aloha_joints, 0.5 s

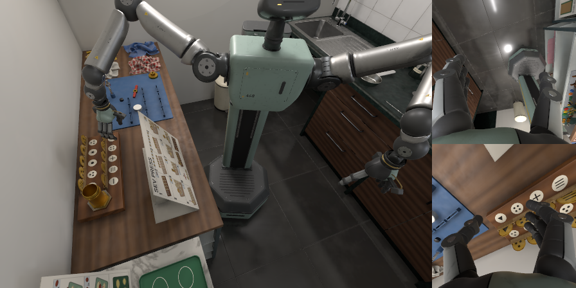R joints 33 129 -75 108 -48 20 92, 164 -675 926, 0 0 -100, 99 -17 0, 78, tips 0 -49 145, 23 46 146, 0 47 147, -23 47 147. L joints -23 131 17 121 -59 25 -127, 435 372 1015, 0 0 -100, 0 -100 0, 126, tips 0 76 145, 23 -74 147, 0 -74 147, -23 -74 147. Torso joints 717. Base. Camera 822 -192 1706, -61 1 -79, -4 100 4
[-0.405, 2.288, 0.295, 2.118, -1.032, 0.439, -2.216, 1.00, 0.000, 0.076, 0.145, 0.023, -0.074, 0.147, 0.000, -0.074, 0.147, -0.023, -0.074, 0.147, 0.573, 2.247, -1.306, 1.887, -0.829, 0.355, 1.605, 0.62, 0.000, -0.049, 0.145, 0.023, 0.046, 0.146, 0.000, 0.047, 0.147, -0.023, 0.047, 0.147, 0.717, 0.000, 0.000, 0.000]

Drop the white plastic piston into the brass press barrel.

[-0.407, 2.289, 0.295, 2.117, -1.031, 0.439, -2.216, 1.00, 0.000, 0.076, 0.145, 0.023, -0.074, 0.147, 0.000, -0.074, 0.147, -0.023, -0.074, 0.147, 0.635, 2.367, -1.665, 1.912, -0.604, 0.345, 1.236, 0.61, 0.000, -0.049, 0.145, 0.023, 0.046, 0.146, 0.000, 0.047, 0.147, -0.023, 0.047, 0.147, 0.717, 0.000, 0.000, 0.000]
